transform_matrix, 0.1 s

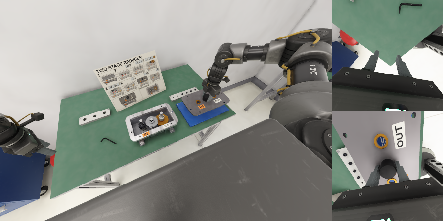R 464 -459 116, 0 -1 -100, -100 -3 0, 42. L 430 379 192, 0 0 -100, -85 -53 0, 48. Base. Camera 117 -29 668, 52 -22 -82, -38 -92 0
right matrix: 0.034 -0.999 -0.004 0.464 -0.999 -0.034 -0.009 -0.459 0.009 0.004 -1.000 0.116; gripper: 0.042
left matrix: 0.529 -0.848 -0.003 0.430 -0.848 -0.529 -0.005 0.379 0.003 0.005 -1.000 0.192; gripper: 0.048
base: 0.000 0.000 0.000

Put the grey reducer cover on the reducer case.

right matrix: 0.035 -0.999 -0.002 0.464 -0.999 -0.035 -0.008 -0.437 0.008 0.003 -1.000 0.152; gripper: 0.032
left matrix: 0.529 -0.848 -0.002 0.430 -0.848 -0.529 -0.004 0.380 0.002 0.004 -1.000 0.192
